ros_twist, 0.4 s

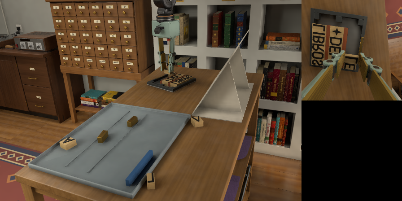R 910 -558 72, 0 0 -100, 33 94 0, 41. Camera -442 -1117 533, 82 40 -41, 42 -91 -6

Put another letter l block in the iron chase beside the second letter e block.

twist: {linear: {x: 0.006, y: -0.005, z: -0.024}, angular: {x: 0.00, y: 0.00, z: 0.02}}
gripper: {position: 0.037}
